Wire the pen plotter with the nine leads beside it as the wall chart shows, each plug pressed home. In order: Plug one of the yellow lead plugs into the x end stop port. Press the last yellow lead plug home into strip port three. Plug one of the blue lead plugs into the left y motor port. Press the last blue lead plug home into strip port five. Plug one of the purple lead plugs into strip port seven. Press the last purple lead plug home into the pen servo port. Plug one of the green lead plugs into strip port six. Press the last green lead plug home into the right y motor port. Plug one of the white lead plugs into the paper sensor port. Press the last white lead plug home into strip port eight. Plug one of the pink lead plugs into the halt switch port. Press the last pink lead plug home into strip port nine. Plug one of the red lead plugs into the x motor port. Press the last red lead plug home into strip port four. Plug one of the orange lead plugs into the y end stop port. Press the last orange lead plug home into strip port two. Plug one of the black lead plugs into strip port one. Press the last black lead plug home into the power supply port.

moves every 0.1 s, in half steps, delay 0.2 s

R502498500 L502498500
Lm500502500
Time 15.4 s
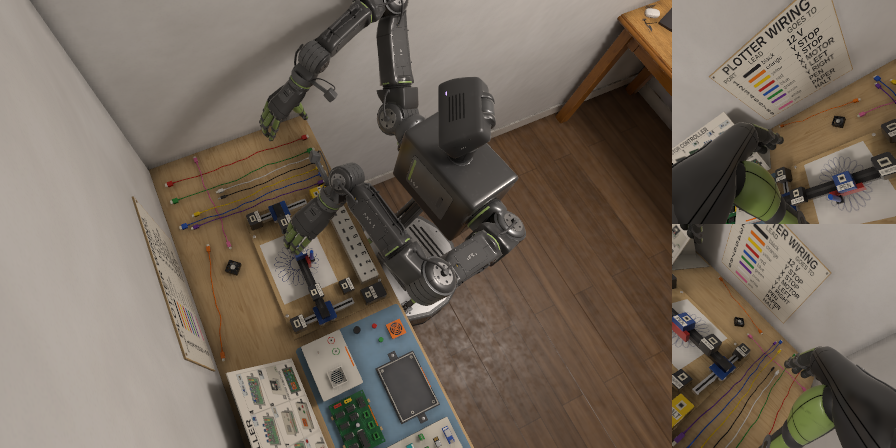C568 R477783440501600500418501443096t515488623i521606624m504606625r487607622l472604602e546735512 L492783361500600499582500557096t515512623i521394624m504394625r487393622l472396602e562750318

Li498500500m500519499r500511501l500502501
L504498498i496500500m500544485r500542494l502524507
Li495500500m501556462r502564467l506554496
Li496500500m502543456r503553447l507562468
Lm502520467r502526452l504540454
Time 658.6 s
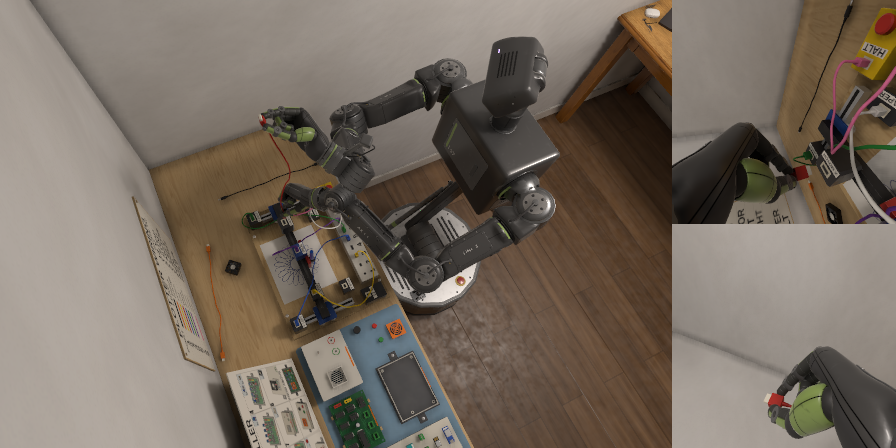C568 R474706390411458482480500598005t517532625i516559626m507545565r490542558l478541553e521770434 L475817389441572464547494412000t515460625i516446626m506455564r490457557l478459552e568790335

hold
hold
hold
L502498501
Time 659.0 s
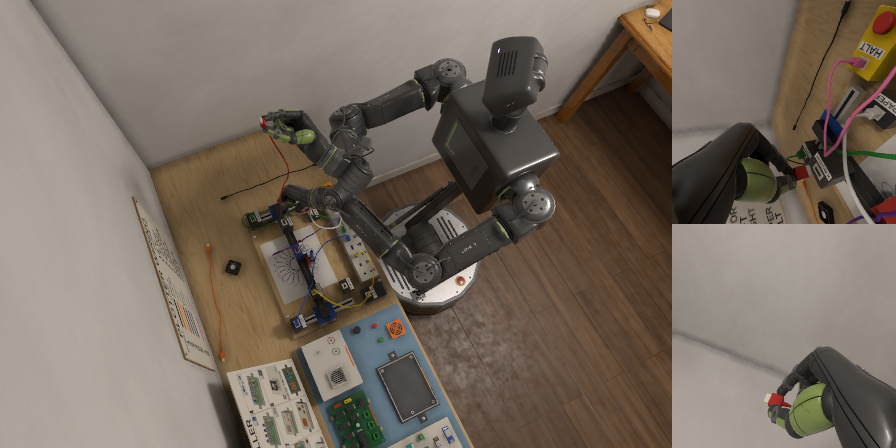C568 R474709390411458482480500598005t517532625i516559626m507545565r490542558l478541553e520772435 L474820389443573462549493413000t515460625i516446626m506455564r490457557l478459552e568791336

hold
R504498499
hold
hold
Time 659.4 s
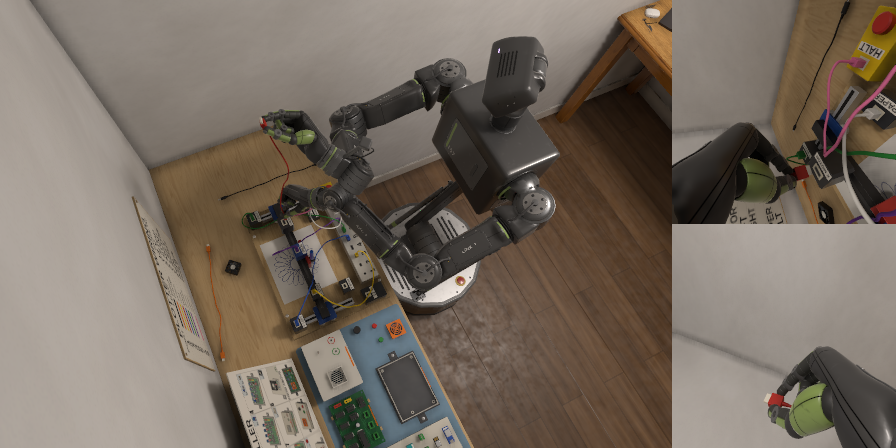C568 R474709390411458482480500598005t517532625i516559626m507545565r490542558l478541553e520772435 L474820389443573462549493413000t515460625i516446626m506455564r490457557l478459552e568791336

Rt500507498
hold
R502498501500496500500
R501502502500486500500 L502502499
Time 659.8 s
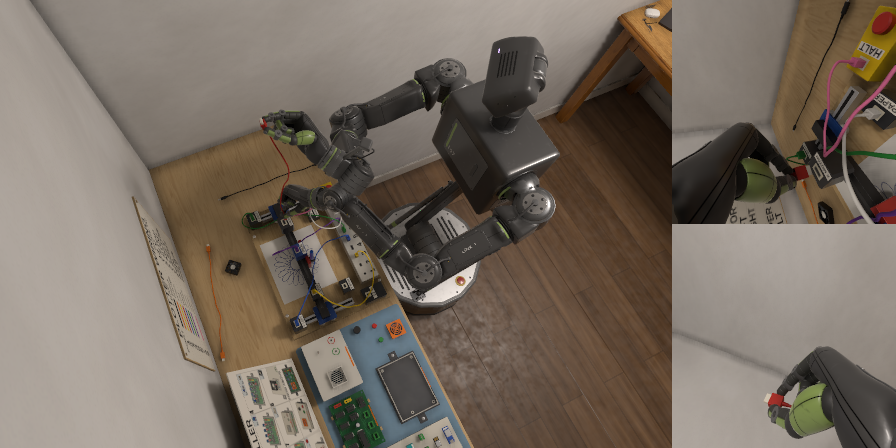C568 R474709389411458482480500598005t517532625i516559626m507545565r490542558l478541553e521772435 L475820389443573462549493413000t515460625i516446626m506455564r490457557l478459552e568791336

R499506502500478500500 L499506498499500502500
R497508503500474500500 L499508496
R497506503501474502500 L499508496
R497506503501476502500e489518534 L499506496499500502500
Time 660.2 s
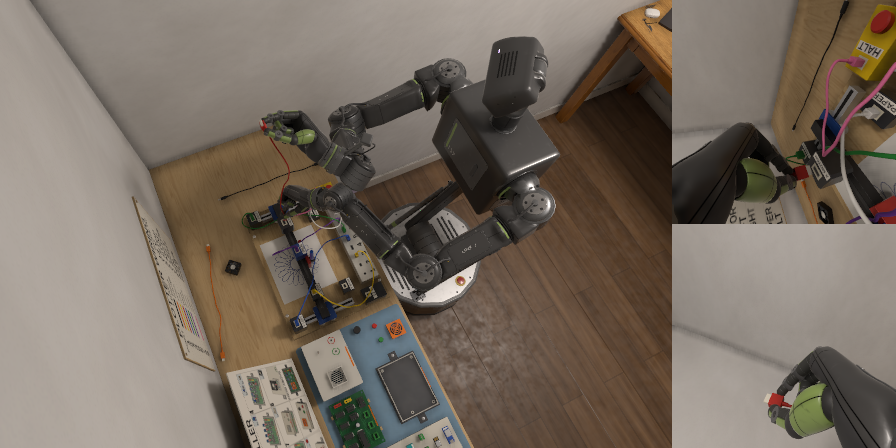C568 R474710389413458474471500596005t517532625i516559626m507545565r490542558l478541553e519775437 L474821389443573462549493413000t515460625i516446626m506455564r490457557l478459552e568791336

R499506502500480500500 L499504496
hold
R502500499
hold
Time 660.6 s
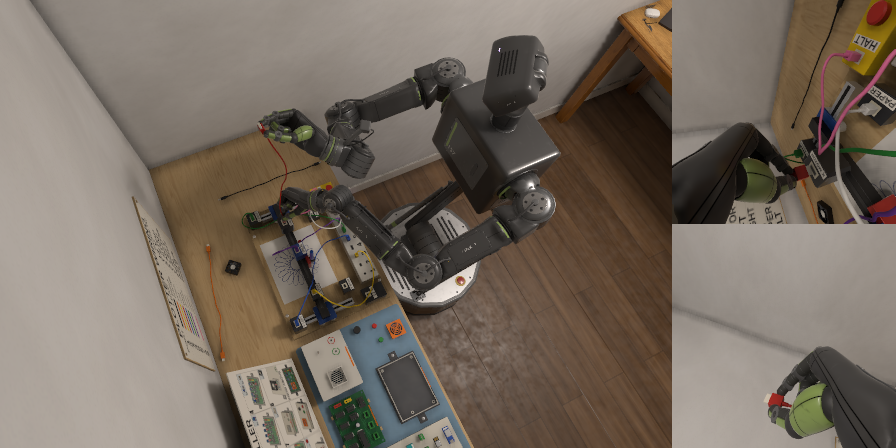C568 R473711389419458459455500589005t517532625i516559626m507545565r490542558l478541553e517779444 L473822388442572462549493413000t515460625i516446626m506455564r490457557l478459552e569792336

hold
hold
hold
hold
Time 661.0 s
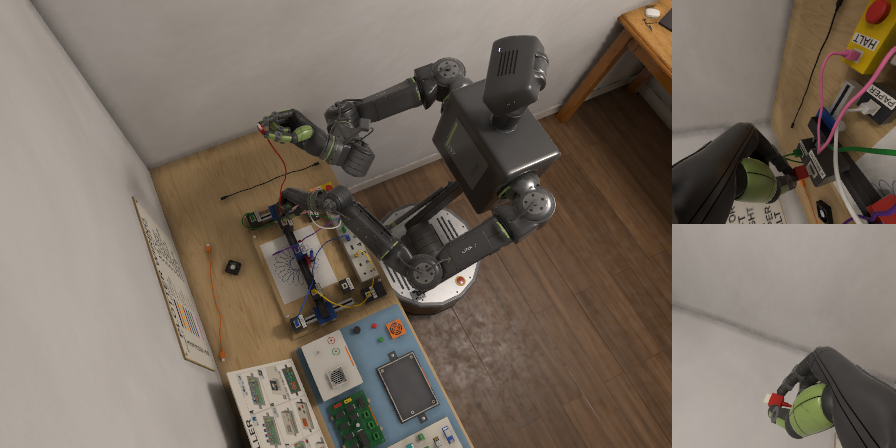C568 R473712389419458458454500589005t517532625i516559626m507545565r490542558l478541553e517779444 L473823388442572461549493413000t515460625i516446626m506455564r490457557l478459552e569792336

L504498499
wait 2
Rt499507498
hold
L502498501501494502500
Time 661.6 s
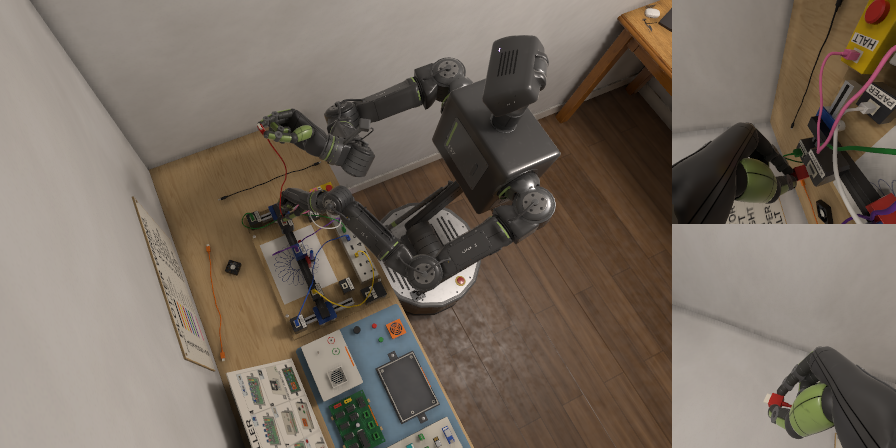C568 R473712389419458459454500589005t517532625i516559626m507545565r490542558l478541553e517779444 L474823388442572461549493413000t515460625i516446626m506455564r490457557l478459552e569792336

L501498502501490502500
R502500499 L501498502499486502500
L501498502499482504500
L501500504499482504500
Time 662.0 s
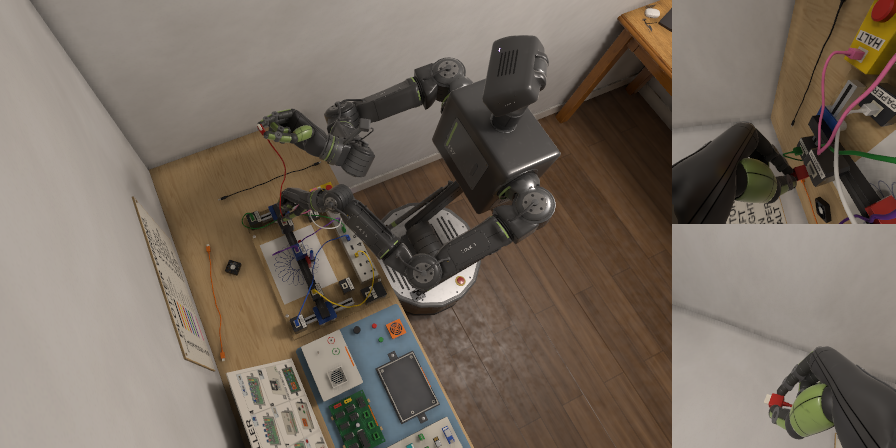C568 R473712389419458459454500589005t516532624i516559626m507545565r490542558l478541553e517779444 L473823388443571459553493416000t515460625i516446626m506455564r490457557l478459552e569793337

R502498501 L501500504499482504500
R501498502 L501498502499484504500
L501498502499488502500
hold
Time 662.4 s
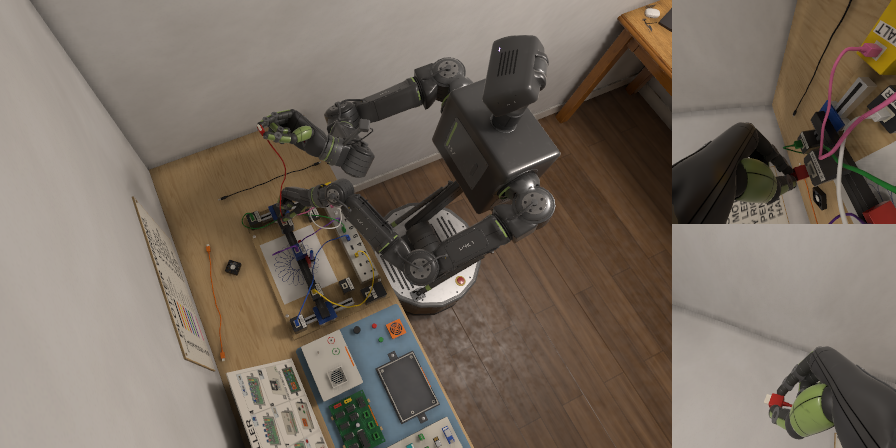C568 R472712389419458459454500589005t516532624i516559626m507545565r490542558l478541553e517780444 L473823388447569451564495424000t515460625i516446626m506455564r490457557l478459552e568794340

R504498499 L502498499500498500500
hold
hold
hold
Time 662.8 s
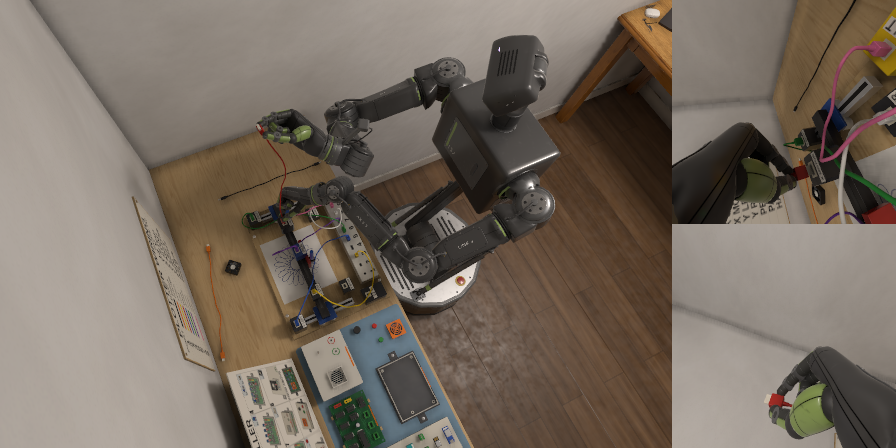C568 R472712389419458459454500589005t516532624i516559626m507545565r490542558l478541553e517780444 L473823388449569449567495426000t515460625i516446626m506455564r490457557l478459552e567795342

hold
L505500503498496507500
L507502504496494514500
L507504502495496512500
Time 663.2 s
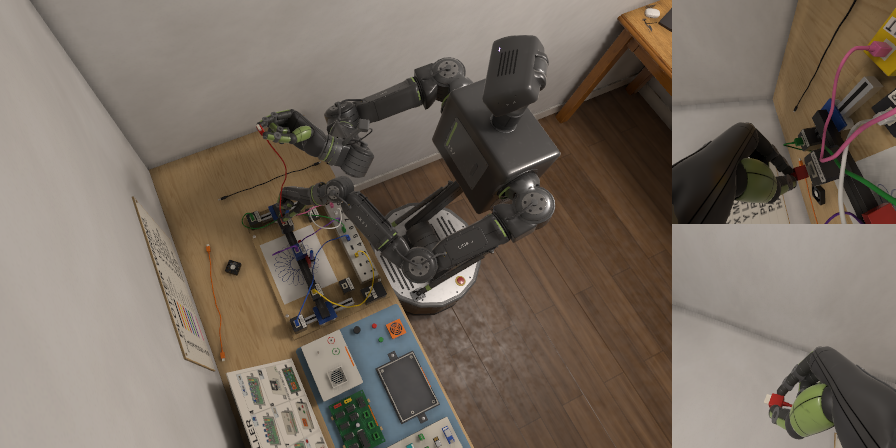C568 R472712389419458459454500589005t516532624i516559626m507545565r490542558l478541553e517780444 L473823388449569448568495427000t515460625i516446626m506455564r490457557l478459552e567795342

L504504499497498505500
L502504499501498502500
L502504499502498501500
L503504497
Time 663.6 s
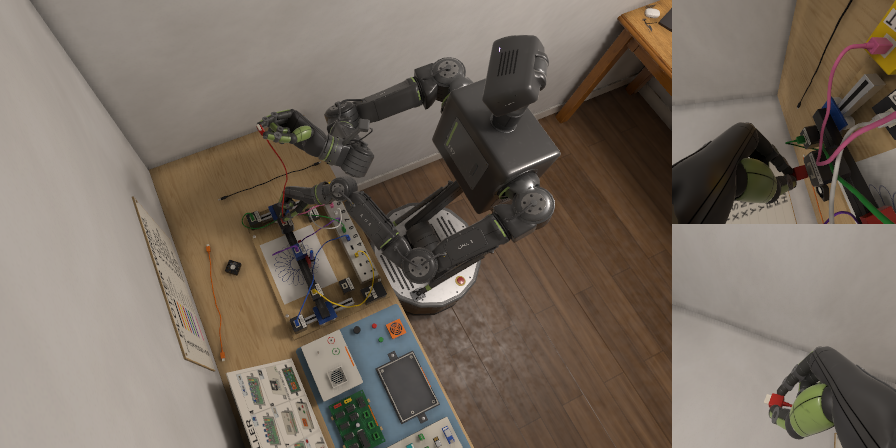C568 R472712389419458459454500589005t516532624i516559626m507545565r490542558l478541553e517780444 L473824388446564445570498429000t515460625i516446626m506455564r490457557l478459552e568797343

hold
Rt501507498
hold
hold
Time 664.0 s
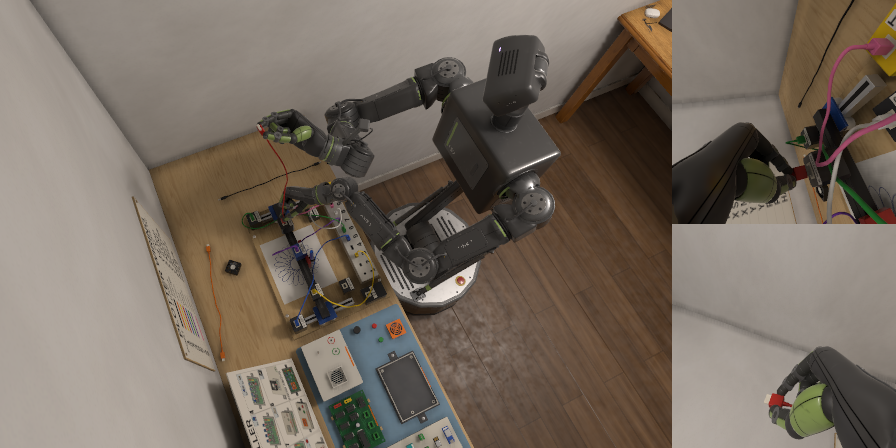C568 R472712389419458459454500589005t516532624i516559626m507545565r490542558l478541553e517780444 L474824388446564446570500429000t515460625i516446626m506455564r490457557l478459552e568798343

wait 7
L502502499
L502500499
L502494499499500498500
L502492499497502497500
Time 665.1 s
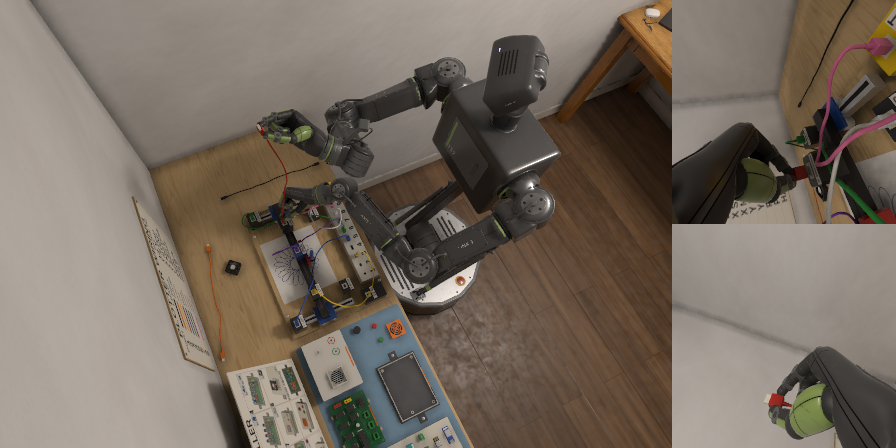C568 R472712389419458459454500589005t516532624i516559626m507545565r490542558l478541553e517780444 L474824388446564446570500429000t515460625i516446626m506455564r490457557l478459552e568798343

L502492499t501491497i502509497
Lr499500501
Lm500500501
Li501510497l500500501
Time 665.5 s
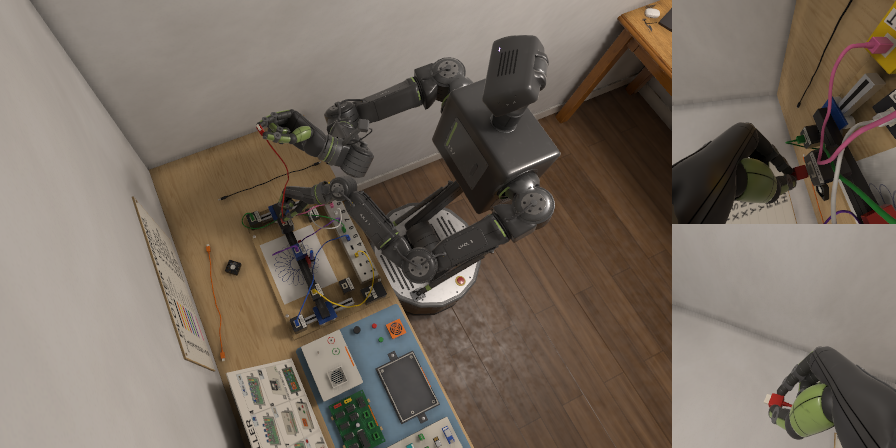C568 R472712389419458459454500589005t516532624i516559626m507545565r490542558l478541553e517780444 L473823388446564445570497428000t515460625i516446626m506455564r490457557l478459552e568797343

Lt500490497
hold
Ll501500500
hold
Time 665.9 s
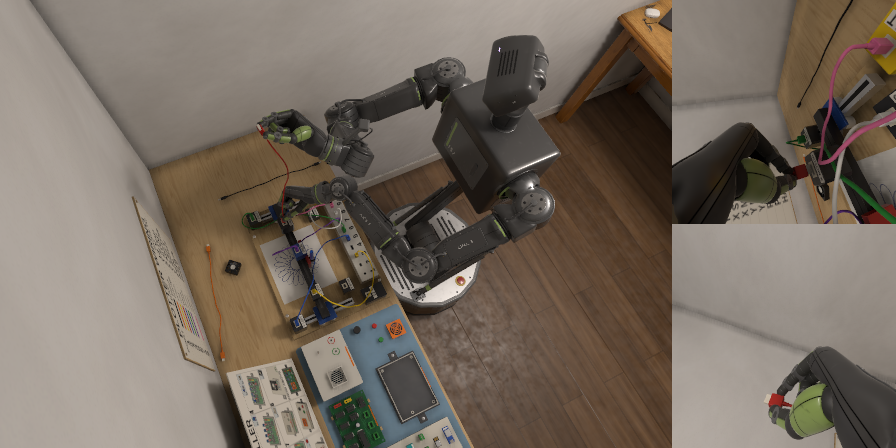C568 R472712389419458459454500589005t516532624i516559626m507545565r490542558l478541553e517780444 L474823388446564445570497428000t515460625i517448626m506455565r489457558l478459553e568797343

Lm500500499
Lr500500499
Lt501490497
hold
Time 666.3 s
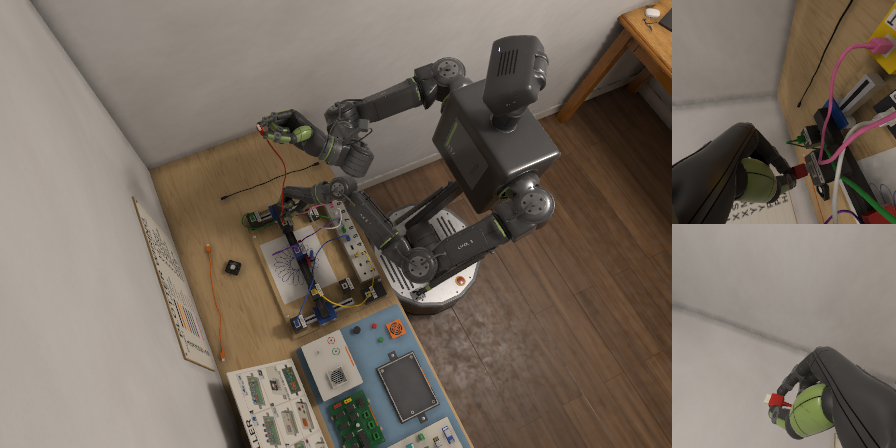C568 R472712389419458459454500589005t516532624i516559626m507545565r490542558l478541553e517780444 L473823388446564445570497428000t515459625i517448626m506455565r489457558l479459553e568797343

hold
hold
hold
L502496499501496496500
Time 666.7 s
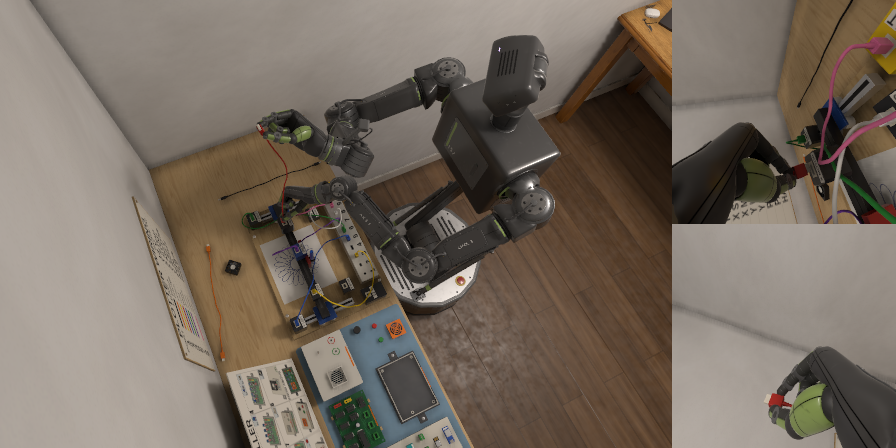C568 R472712389419458459454500589005t516532624i516559626m507545565r490542558l478541553e517780444 L474823388446564445570497428000t515459625i517448626m506455564r490457558l479459553e568797343

L500496500500492494500
L499496502499490490500
L500496500499488488500
R504498499 L500496500499488488500e483474521
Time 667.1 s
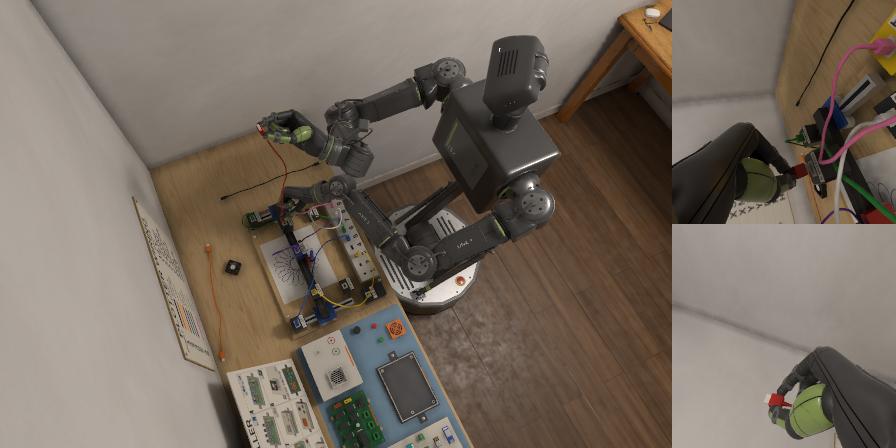C568 R472712389419458459454500589005t516532624i516559626m507545565r490542558l478541553e517780444 L473823388449566444572496430000t515459625i517448626m506455564r490457558l479459553e567796344

L500498500499490488500
L500496500499492490500e486474516
L502496499500492492500
R504496499
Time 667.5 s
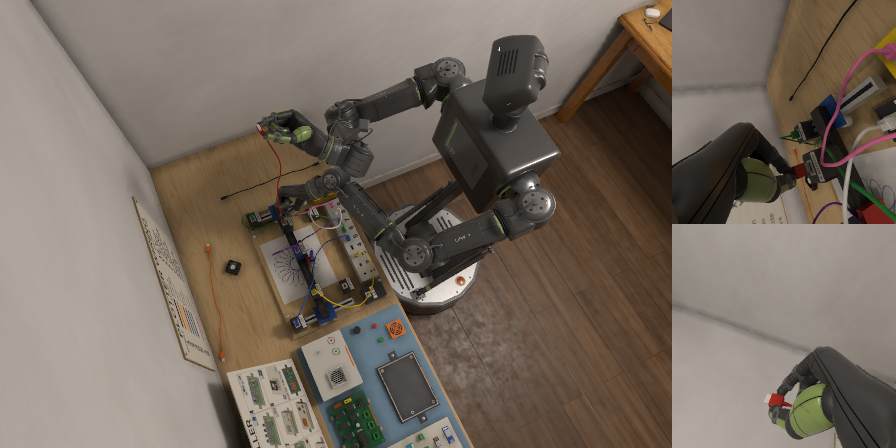C568 R472712389419458459454500589005t516532624i516559626m507545565r490542558l478541553e517780444 L473823388460569439576488437000t515459625i517448626m506455564r490457558l479459553e564792349

Le497492503
hold
hold
hold
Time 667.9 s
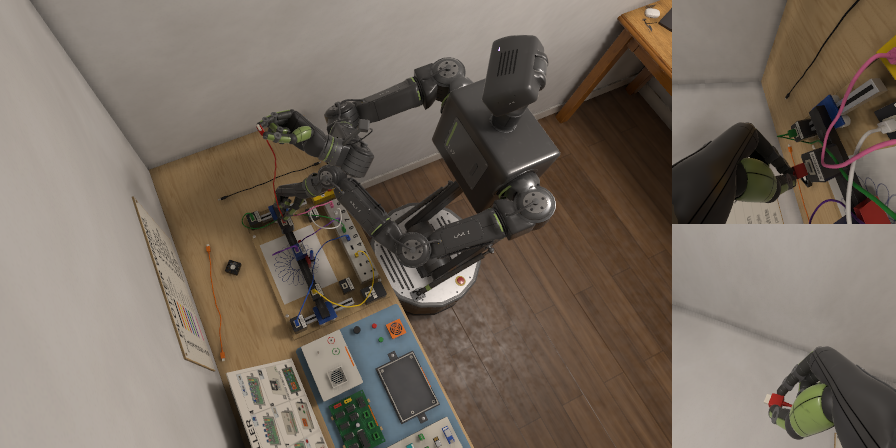C568 R472712389419458459454500589005t516532624i516559626m507545565r490542558l478541553e517780444 L473823388465570438578485439000t515459625i517448626m506455564r490457558l479459553e562789350

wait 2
L502500501498498501500
L502502501498496499500e496490507
L504502501e495486504
Rt502507498 L504502499500498500500t500492497i501508497e498488499
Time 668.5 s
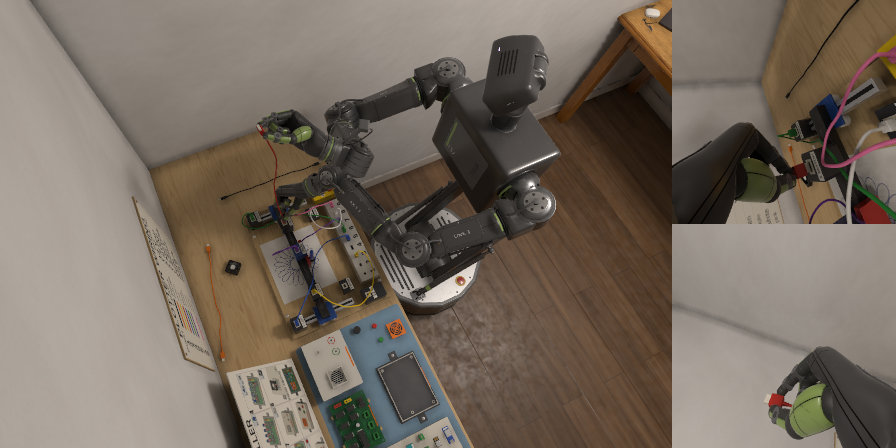C568 R472712389419458459454500589005t516532624i516559626m507545565r490542558l478541553e517780444 L473823388466570437579485440000t515459625i517448626m506455564r490457558l479459553e562789350

L504504499501498502500i501506498m500500501e499490496
L504504499501498504500t501493498m500501502r500501501l500500501e499492496
L504504499t500491498i501507498r500501502e499496498
Lt500490498
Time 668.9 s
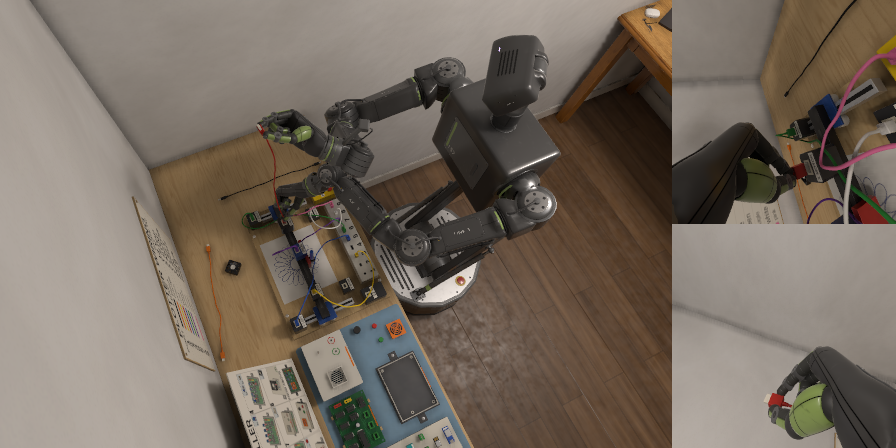C568 R472712389419458459454500589005t517532624i516559626m507545565r490542558l478541553e517780444 L473824388467570436580485442000t515460625i517449625m506455564r490457558l479459553e561786350

Lt501489497i502508497
Li502510497m500500499r500500499
Ll501500499
Lr500499498
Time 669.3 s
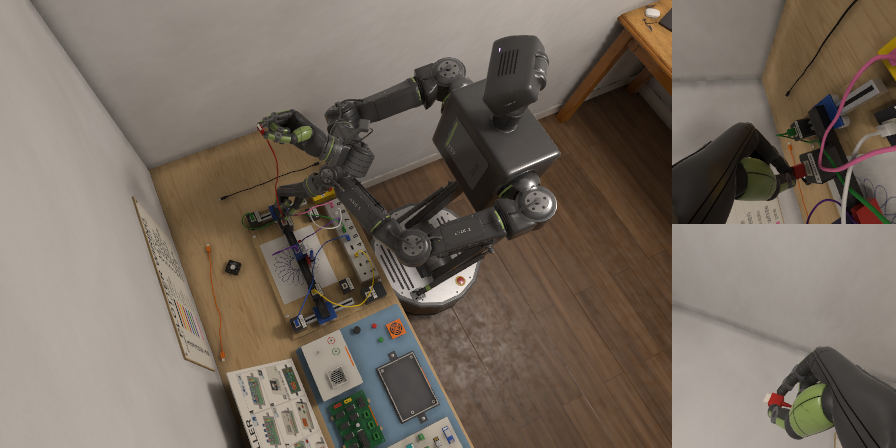C568 R472712389419458459454500589005t517532624i516559626m507545565r490542558l478541553e517780444 L473824388466569436580486442000t515458625i516447626m506456566r490458559l478459554e561785350

Lm500499499
Rt499507499
hold
R502498499500498500500
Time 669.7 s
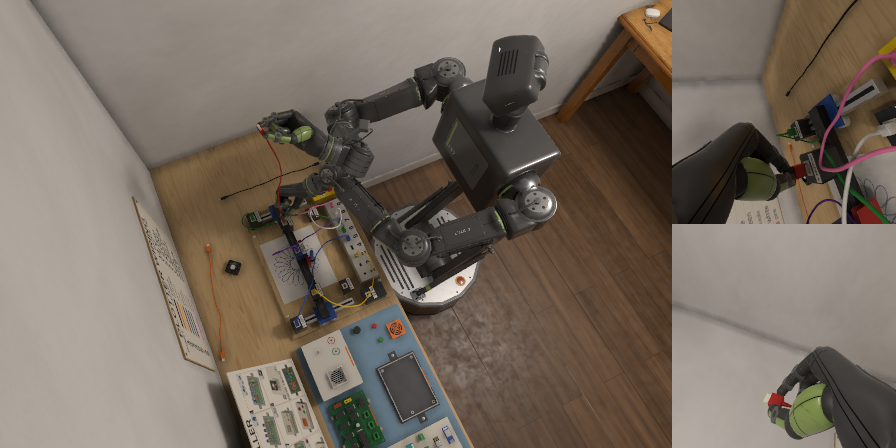C568 R472712389419458459454500589005t517532624i516559626m507545565r490542558l478541553e517780444 L473824388466569436580486442000t515458625i517447626m506456565r490458558l479459553e561785350

R502498501500490500500t500506498i501494498 L501502498499496498500
R502498501500484500500i501495498m500499501r500499501l501500501 L501500498499494498500
R501498504500482500500t501505498m500499502 L502500499499488498500
R501498504500480500500 L500500500499482498500
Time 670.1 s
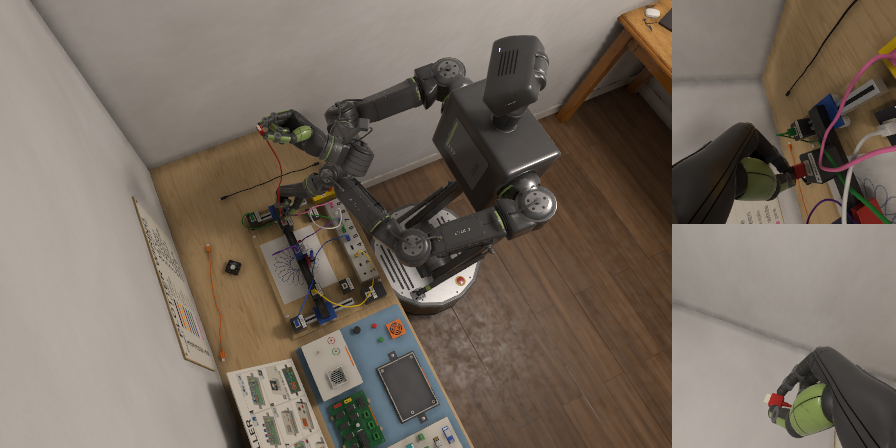C568 R472712389421458456452500588005t516532625i516559626m507545565r490542558l478541553e517780445 L473824388467569436581486443000t515458625i517447626m506455565r490457558l479459553e561785350

R501498502500480500500t500505499r500500501l500500501 L500500500500478500500
R502496501501484502500m499500501 L500502500500478500500
R502498501501490502500 L502504499
R504498499 L504506499501496502500
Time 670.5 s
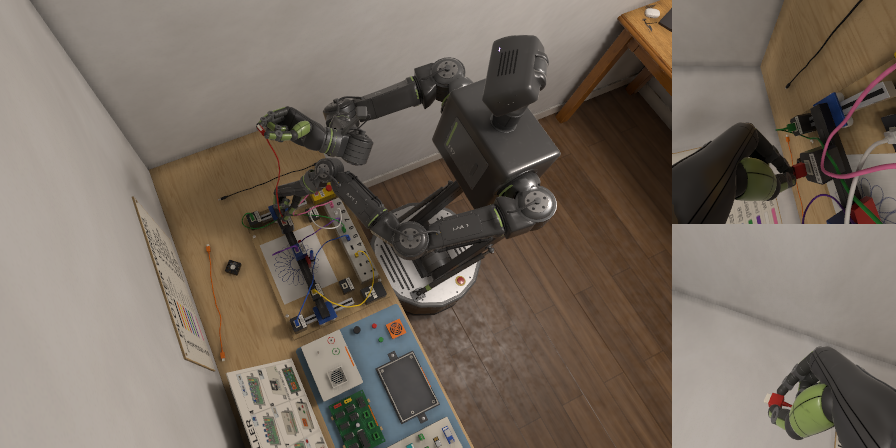C568 R472712389428458445440500580005t517531624i516559625m507544567r490541559l479540554e516783449 L473824388475569433587485452000t515458625i517447626m506455565r490457558l479459553e560784355

L505506496
hold
hold
hold
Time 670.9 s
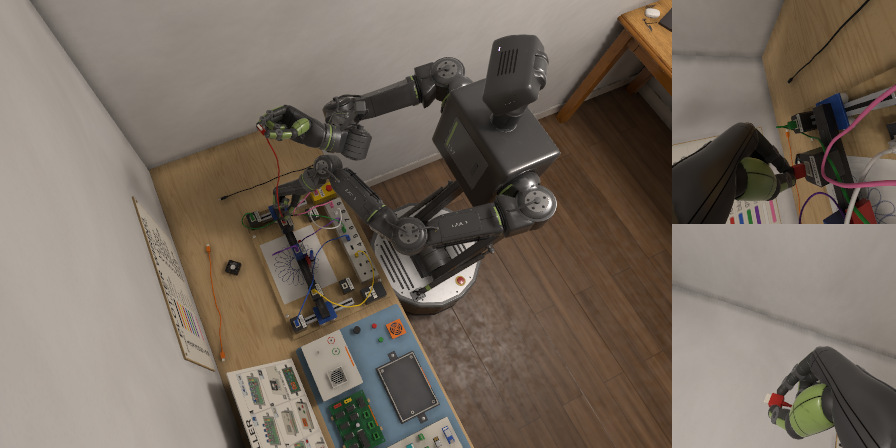C568 R472712389430458442436500577005t516531624i516559625m506544568r490542560l478540554e516784451 L473824389478569431589486457000t515458625i517448626m506455565r490457558l479459553e559784358

hold
hold
hold
hold
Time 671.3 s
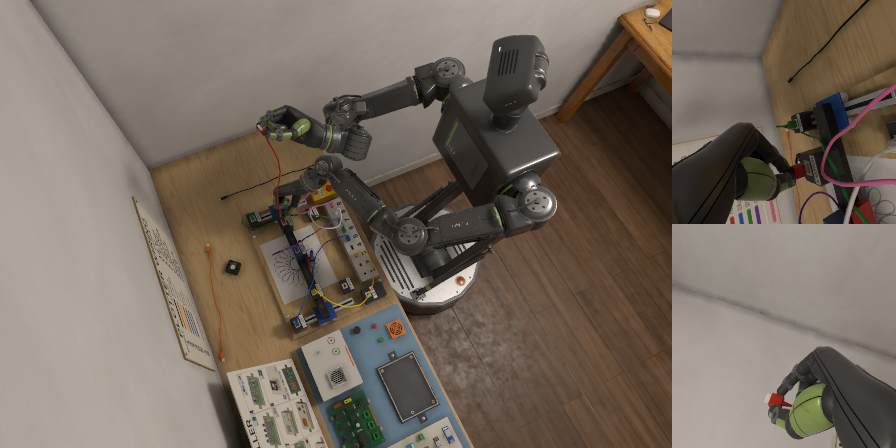C568 R472712389430458442436500577005t516531624i516559625m506544568r490542560l478540554e516784451 L473824388478569431589486457000t515458625i517448626m506455565r490457558l479459553e559784357

L505510495503500497500t501489497i501512496m500500499r500500499l500499499
L504516493505500495500
L504514491507500494500i502512496
L504512491507500494500t503489496m500500499r500499499e498492494
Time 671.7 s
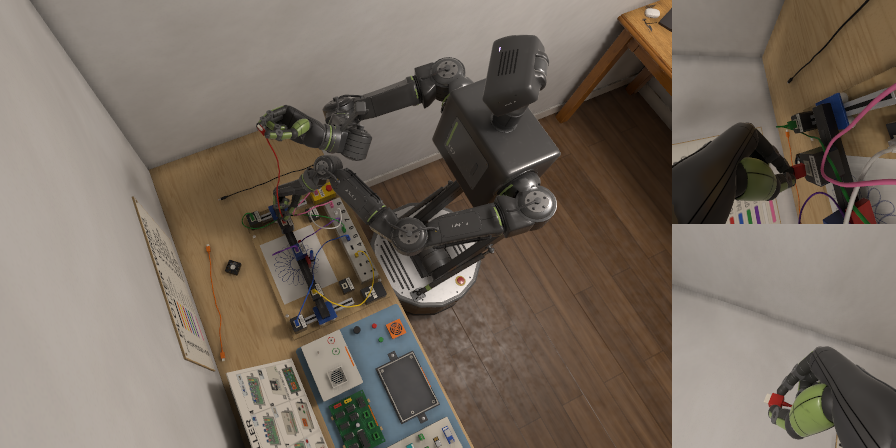C568 R472712389430458442436500577005t516531624i516559625m506544568r490542560l478540554e516784451 L473824388478570432589486457000t515458625i517448626m506455565r490457558l479459552e559785357

L504514493505500495500l500500499e498488494
Le498492499
Lr500500499
L506512492
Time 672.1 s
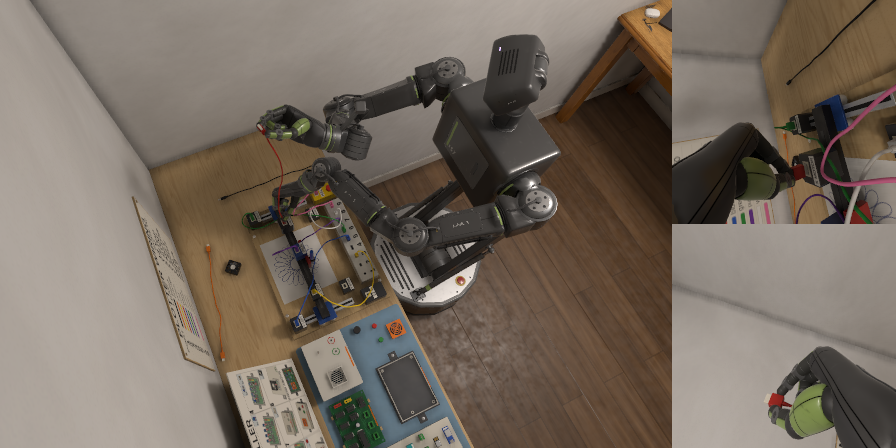C568 R472712389430458442436500577005t516531624i516559625m506544568r490542560l478540554e516784451 L473825388479573435589486456000t514458625i517450625m506455563r490457557l478458551e559783356

hold
L509512495
hold
L507514494
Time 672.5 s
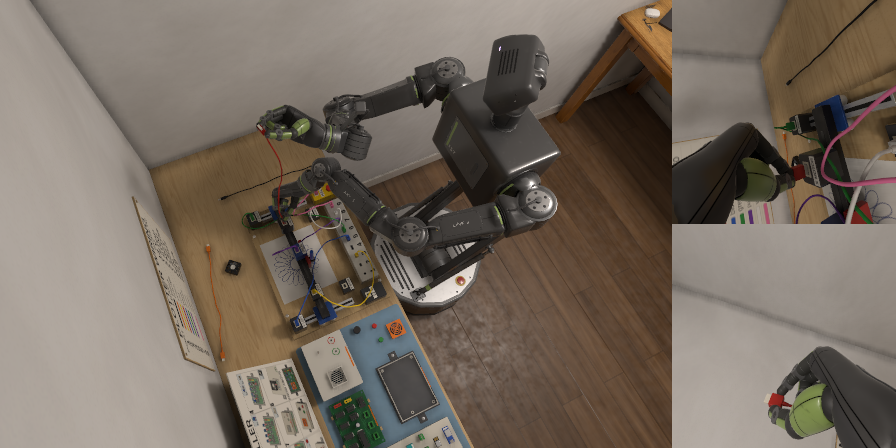C568 R472712389430458442436500577005t516531624i516559625m506544568r490542560l478540554e516784451 L473825388479573435589486456000t514459625i517450625m506455563r490457556l478458551e559782356

hold
hold
hold
hold
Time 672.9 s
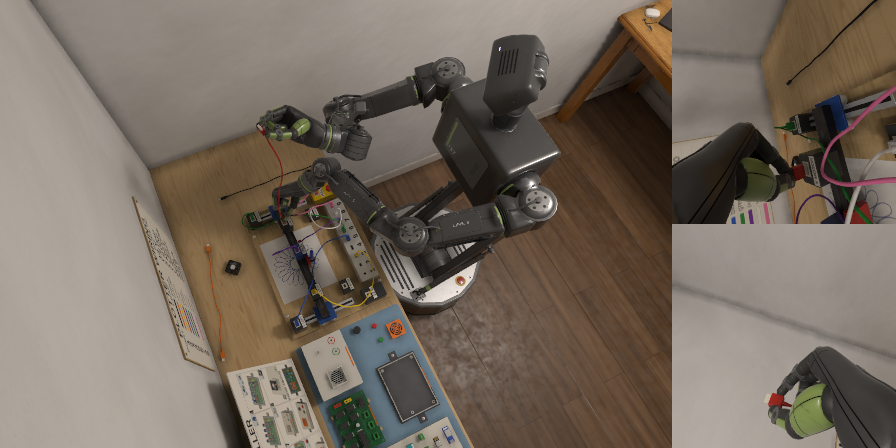C568 R472712389430458442436500577005t516531624i516559625m506544568r490542560l478540554e516784451 L473825388479573435589486456000t514459625i517450625m506455563r490457556l478458551e559782356

hold
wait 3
L507514494
L506518492501492496500
L506520492502486493500
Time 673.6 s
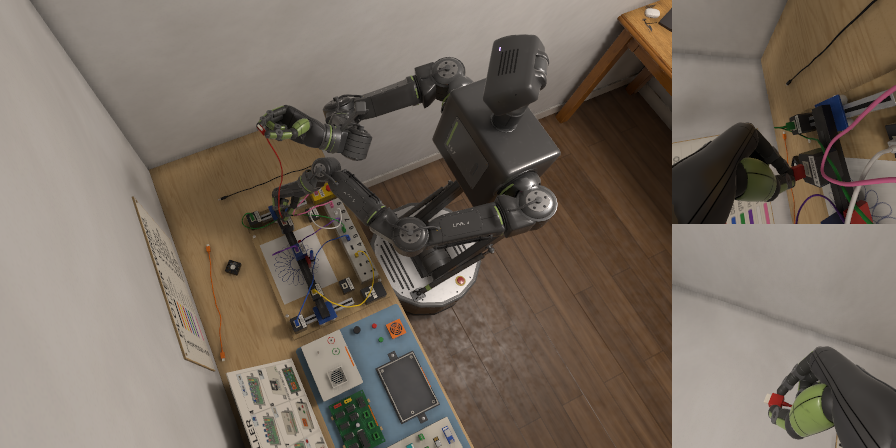C568 R472712389430458442436500577005t516531624i516559625m506544568r490542560l478540554e516784451 L473825388479573435589486456000t514459625i517450625m506455563r490457556l478458551e559782356

L505522490504488493500
L505520490504494493500
L508520491
L510518497
